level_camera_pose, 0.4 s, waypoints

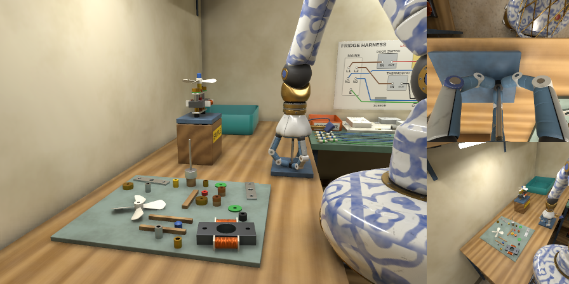R 211 271 810, 0 100 0, -69 0 -73, 13, tips 0 -14 132, 13 7 132, -13 7 132. Base. Camera 290, 0 24 97, 100 1 0
R553568452500600500431500427013t500500500i500500500m500500500 B500500500

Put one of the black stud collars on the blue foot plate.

R553563452500600500431500427018t500497500i502501500m498501500
